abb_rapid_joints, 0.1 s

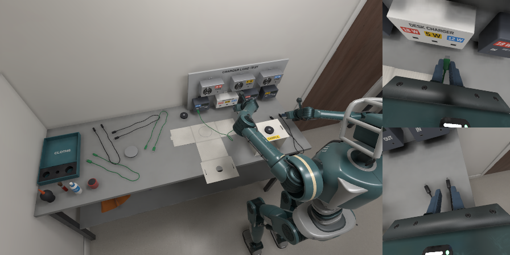R joints 70 40 -88 102 -145 66 71, 573 -153 62, 64 2 -77, 4 -100 1, 24. L joints 91 20 -118 67 -120 46 67, 694 161 71, 64 7 -77, 1 -100 -8, 15. Torso joints 377. Base. Camera -195 747 1139, 59 -18 -79, -25 -97 3
T_ROB_R: MoveAbsJ [69.9,39.6,-87.8,101.5,-145.2,66.3,70.9], vmax, fine, tool0;
T_ROB_R: g_MoveTo 23.8;
T_ROB_L: MoveAbsJ [91.4,20.3,-117.7,66.5,-119.6,46.1,66.8], vmax, fine, tool0;
T_ROB_L: g_MoveTo 14.9;
Set_torso [377.0];
Set_base [0.0,0.0,0.0];

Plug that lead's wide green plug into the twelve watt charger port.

T_ROB_L: MoveAbsJ [91.3,20.1,-117.6,66.2,-119.4,46.0,66.6], vmax, fine, tool0;
T_ROB_L: g_MoveTo 7.9;
Set_base [0.0,-0.2,0.0];
